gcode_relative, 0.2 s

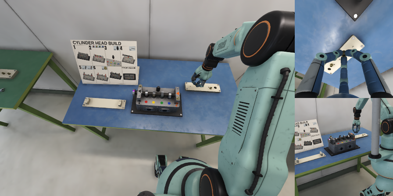R 524 -81 100, -1 0 -100, 98 18 -1, 8, tips 0 -12 146, 10 6 146, -10 6 147. Base. Camera 38 214 736, 49 3 -87, 7 -100 0

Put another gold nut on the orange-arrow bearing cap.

G91 G1 X-9.1 Y17.1 Z12.0 A-0.1 B-0.2 C19.5 S0.0
